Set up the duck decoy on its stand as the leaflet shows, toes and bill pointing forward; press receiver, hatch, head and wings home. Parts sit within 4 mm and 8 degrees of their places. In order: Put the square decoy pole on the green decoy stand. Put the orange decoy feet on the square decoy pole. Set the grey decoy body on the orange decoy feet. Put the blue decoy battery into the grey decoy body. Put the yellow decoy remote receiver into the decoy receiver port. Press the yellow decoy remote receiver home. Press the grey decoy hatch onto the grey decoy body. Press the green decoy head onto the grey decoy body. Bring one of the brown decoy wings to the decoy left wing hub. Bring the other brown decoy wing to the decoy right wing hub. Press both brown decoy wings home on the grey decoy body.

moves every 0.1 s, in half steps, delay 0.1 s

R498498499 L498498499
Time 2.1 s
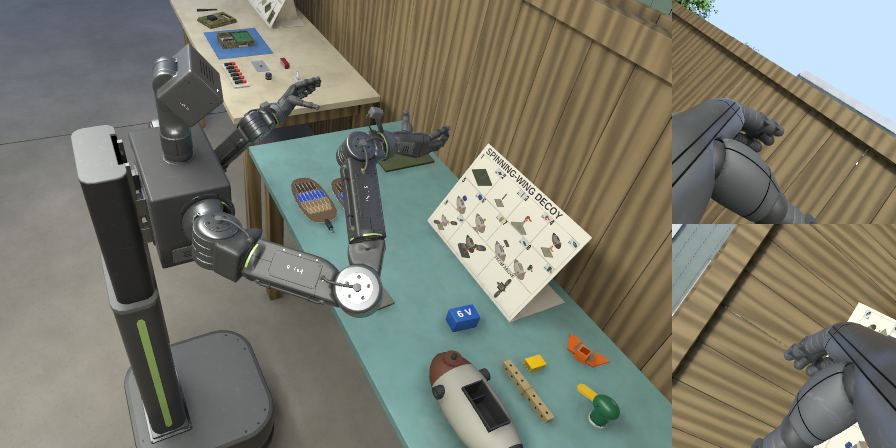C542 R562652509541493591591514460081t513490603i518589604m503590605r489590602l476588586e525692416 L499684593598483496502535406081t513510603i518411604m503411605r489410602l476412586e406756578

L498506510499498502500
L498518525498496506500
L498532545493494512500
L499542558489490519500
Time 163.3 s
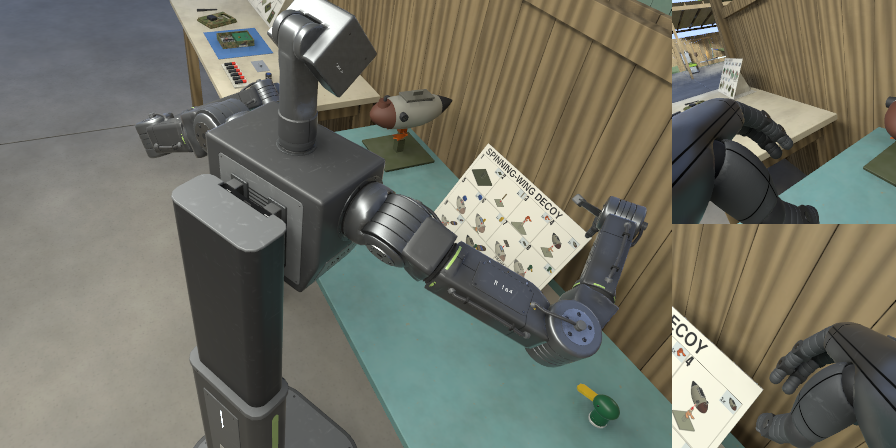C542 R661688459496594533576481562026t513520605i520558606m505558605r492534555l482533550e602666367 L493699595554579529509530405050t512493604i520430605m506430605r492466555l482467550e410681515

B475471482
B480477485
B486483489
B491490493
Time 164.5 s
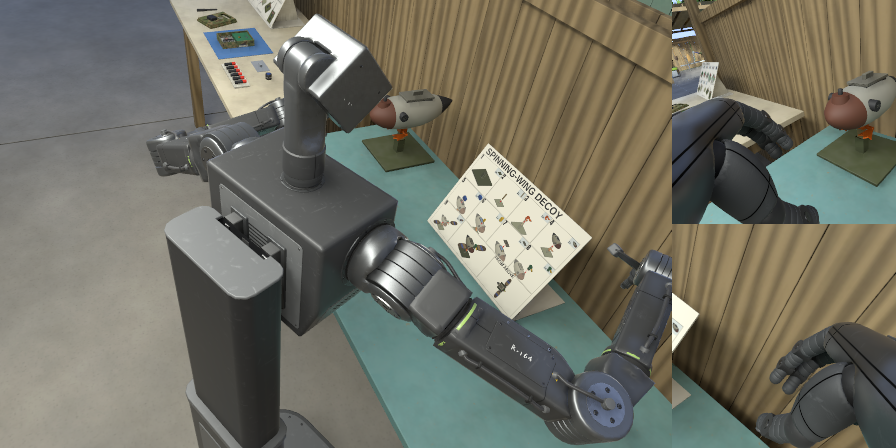C542 R665688431498594533580481557026t513520605i520558606m505558605r492534555l482533550e601666345 L506699577556579526503529404050t512493604i520430605m506430605r492466555l482467550e417681504

R498560449508518506500t500485500i500516500m500516500
R498570434514526508500t500482500i500518500m500517500
R497580422518534510500t500486500m500513500
R495586417519538511500
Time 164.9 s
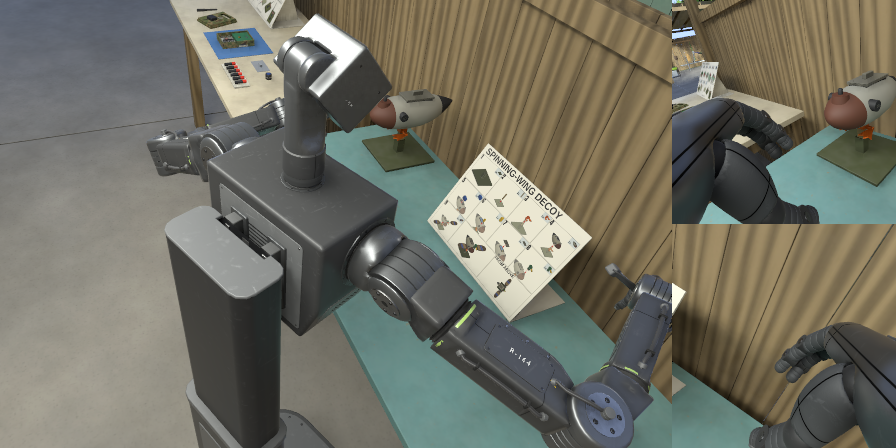C542 R665699422499592539587481546061t513503605i520577606m505576606r492534555l482533550e596663335 L506699577556579526503529404050t512493604i520430605m506430605r492466555l482467550e417681504

R494590414519538512500e460506456
R494594413519538512500e450544465
R495598411519540512500e439574474
R495600411517542512500
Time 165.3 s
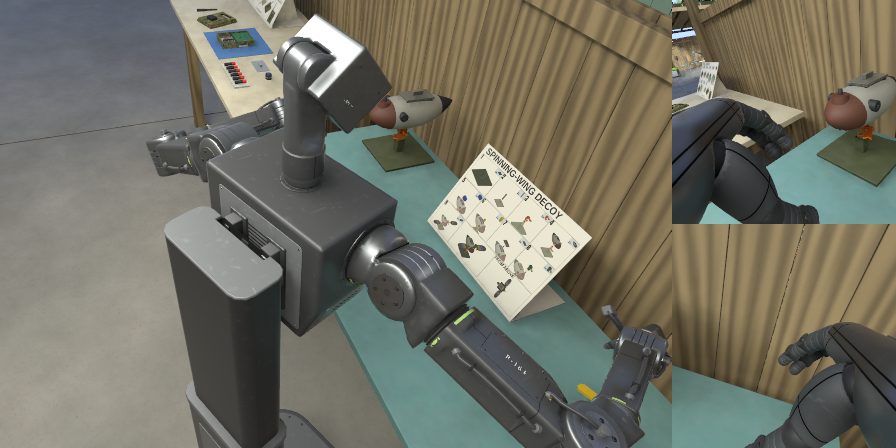C542 R665716407503586550596484522071t512497605i520580606m505581606r492534555l482533550e587667328 L506699577556579526503529404050t512493604i520430605m506430605r492466555l482467550e417681504

R495600415517542512500
R496600424519540512500
R497596436519540512500
R498594449519538512500
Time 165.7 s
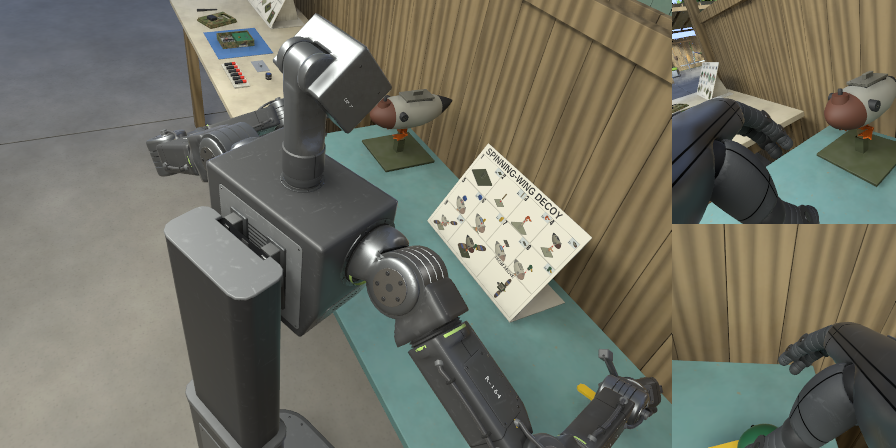C542 R665733392511580559599491495071t512497605i520580606m505581606r492534555l482533550e576683328 L506699577556579526503529404050t512493604i520430605m506430605r492466555l482467550e417681504

R500584465516534509500
R501576478514530508500
R499564493508522506500
R499550502505514504500
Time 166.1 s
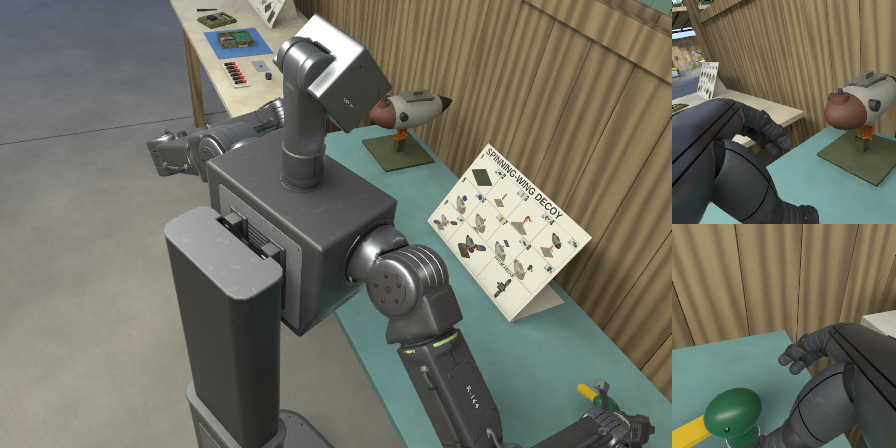C542 R666748386518575564597498474071t512497605i520580606m505581606r492534555l482533550e570695335 L506699577556579526503529404050t512493604i520430605m506430605r492466555l482467550e417681504

R500532504
R501518503502504501500
hold
hold
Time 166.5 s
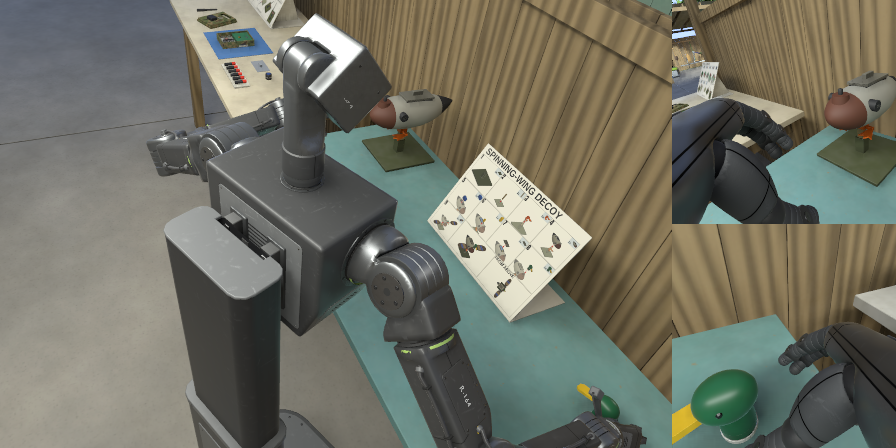C542 R666754387520574564595500469071t512497605i520580606m505581606r492534555l482533550e570698338 L506699577556579526503529404050t512493604i520430605m506430605r492466555l482467550e417681504

R498498499
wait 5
R499498502
hold
hold
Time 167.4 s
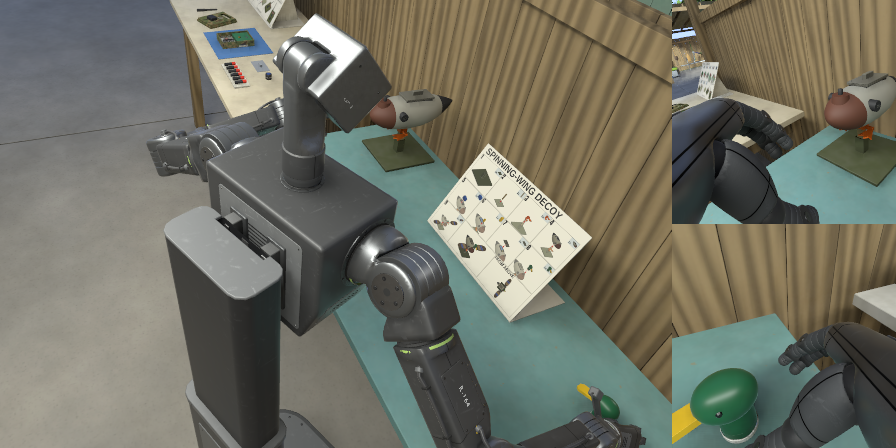C542 R666754387521574564595500469071t512497605i520580606m505581606r492534555l482533550e570698338 L506699577556579526503529404050t512493604i520430605m506430605r492466555l482467550e417681504

hold
R502514512t500502500i500499500m500498500
R507530525t500504500i500497500m500496500
R509540534
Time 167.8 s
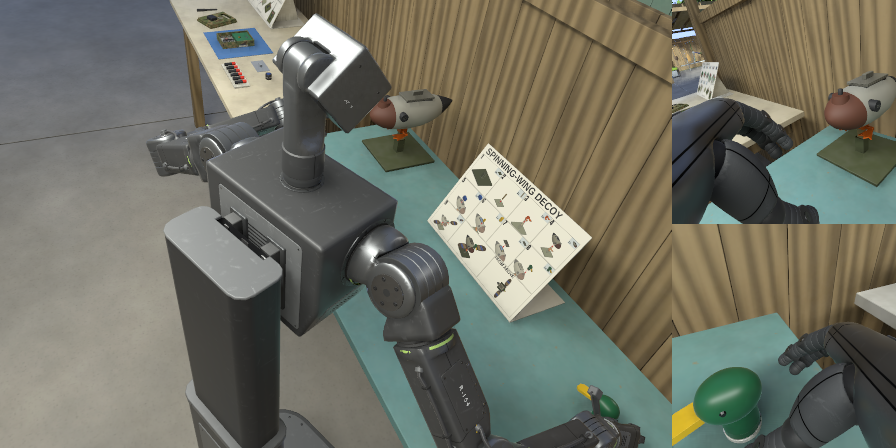C542 R667756389521574564595500469068t513499605i520579606m505579606r492534555l482533550e571699341 L506699577556579526503529404050t512493604i520430605m506430605r492466555l482467550e417681504

R509540534t500503500i500497500m500496500
R508536532t500503500i500497500m500496500
R507530525t500503500i500497500m500495500
R505524519t500503500i500497500m500495500
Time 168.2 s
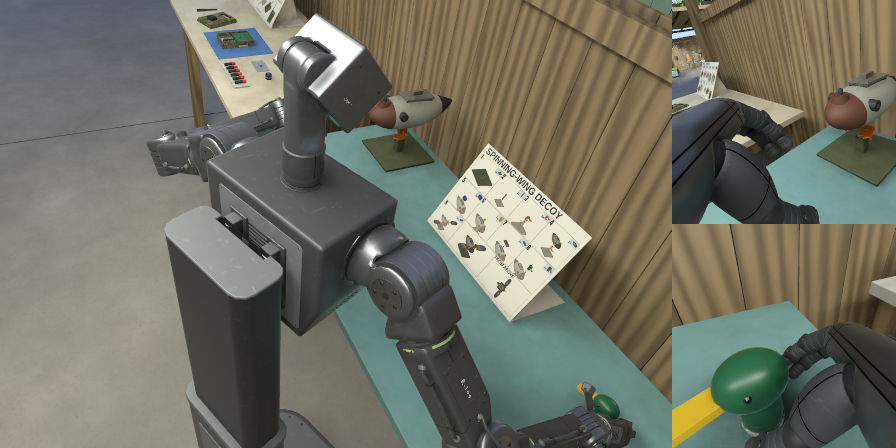C542 R669763395521574564595500469059t513503605i520575606m505574606r492534555l482533550e574702348 L506699577556579526503529404050t512493604i520430605m506430605r492466555l482467550e417681504

R504518515t500503500i500497500m500495500
Rt500503500i500497500m500495500
Rt500503500i500497500m500494500
R498500499t500503500i500497500m500494500
